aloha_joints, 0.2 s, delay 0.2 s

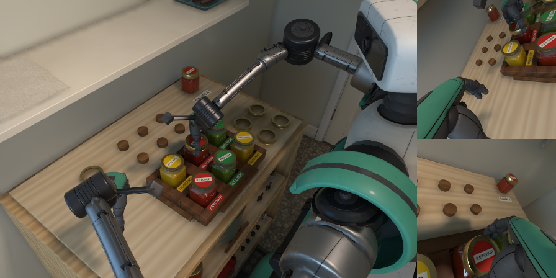R joints 104 9 -109 91 67 -95 129, 509 1 121, -1 0 -100, 70 -71 0, 75, tips 17 2 125, 24 92 126, 6 93 125, -10 43 56, -22 42 51. L joints 79 89 -72 110 107 -56 -30, 463 339 188, 0 0 -100, -71 71 0, 90, tips 15 6 124, 24 -99 126, 6 -99 126, -10 -40 66, -22 -39 59. Torso joints 230. Base. Camera 76 574 812, 41 -60 -69, -80 -59 4
[1.370, 1.558, -1.248, 1.923, 1.864, -0.975, -0.517, 0.93, 0.015, 0.006, 0.124, 0.024, -0.099, 0.126, 0.006, -0.099, 0.126, -0.010, -0.040, 0.066, -0.022, -0.039, 0.059, 1.820, 0.155, -1.897, 1.587, 1.169, -1.660, 2.245, 0.79, 0.017, 0.002, 0.125, 0.024, 0.092, 0.126, 0.006, 0.093, 0.125, -0.010, 0.043, 0.056, -0.022, 0.042, 0.051, 0.230, 0.000, 0.000, 0.000]

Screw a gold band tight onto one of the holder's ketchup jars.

[1.370, 1.557, -1.248, 1.923, 1.863, -0.975, -0.516, 0.93, 0.015, 0.005, 0.124, 0.024, -0.099, 0.126, 0.006, -0.099, 0.126, -0.010, -0.040, 0.065, -0.021, -0.039, 0.059, 1.906, 0.430, -1.985, 1.882, 0.951, -1.138, 1.630, 0.88, 0.015, -0.004, 0.124, 0.024, 0.095, 0.126, 0.006, 0.097, 0.125, -0.010, 0.040, 0.064, -0.021, 0.038, 0.057, 0.230, 0.000, 0.000, 0.000]
